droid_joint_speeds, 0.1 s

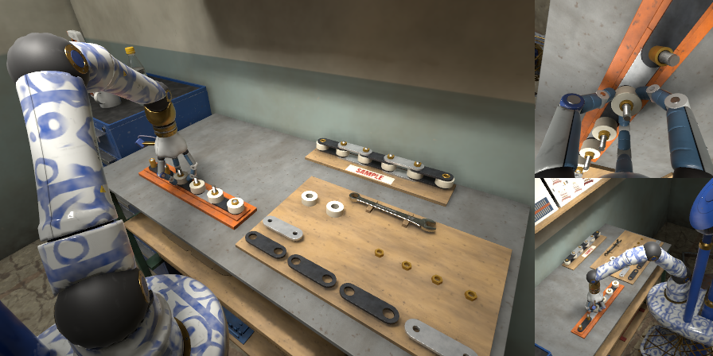R joints -62 35 -25 92 16 56 32, 419 352 41, 1 0 -100, 100 0 1, 34, tips 0 -22 146, 23 14 146, -22 14 145. Torso joints 473. Base. Camera 29 -342 542, 61 54 -58, 63 -78 -7

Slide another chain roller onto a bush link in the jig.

[0.00, 0.00, 0.00, 0.00, 0.00, 0.00, 0.00, 0.90, 0.000, -0.229, 0.125, 0.300, 0.162, 0.225, -0.289, 0.147, 0.205, 0.000, 0.000, 0.000, 0.00]
